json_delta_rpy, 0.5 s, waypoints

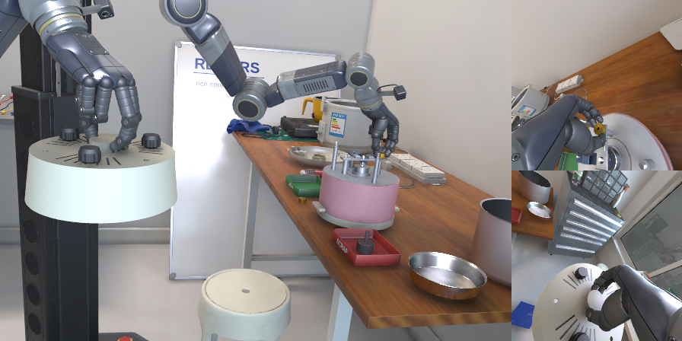R 408 -268 306, 0 0 -100, 99 15 0, 32, tips 15 24 124, 23 69 125, 6 71 125, -10 43 56, -22 42 51. L 512 527 187, 0 0 -100, -28 -96 0, 18, tips 15 -31 124, 24 -64 125, 7 -64 125, -10 -40 66, -21 -39 59. Base. Camera 927 -674 460, -53 80 -28, 81 58 9

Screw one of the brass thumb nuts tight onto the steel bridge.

{"right": {"position": {"x": 0.1, "y": 0.2, "z": 0.0}, "rotation": {"roll": 0.2, "pitch": 0.0, "yaw": -0.8}, "grip": 0.18, "thumb": {"thumb_x": 2.7, "thumb_y": 26.9, "thumb_z": -9.0}, "index": {"index_x": -2.3, "index_y": -12.5, "index_z": -3.4}, "middle": {"middle_x": 0.2, "middle_y": -13.5, "middle_z": -4.9}, "ring": {"ring_x": -0.4, "ring_y": -0.4, "ring_z": 0.0}, "little": {"little_x": 0.7, "little_y": -0.9, "little_z": 0.7}}, "left": {"position": {"x": -0.8, "y": 0.8, "z": 0.9}, "rotation": {"roll": 0.0, "pitch": 0.0, "yaw": -5.8}, "grip": 0.01, "thumb": {"thumb_x": 1.0, "thumb_y": -12.4, "thumb_z": -3.5}, "index": {"index_x": -1.0, "index_y": 5.4, "index_z": -1.6}, "middle": {"middle_x": -1.0, "middle_y": 5.5, "middle_z": -1.8}, "ring": {"ring_x": 0.1, "ring_y": 0.1, "ring_z": -5.2}, "little": {"little_x": 0.7, "little_y": -0.6, "little_z": -4.9}}}
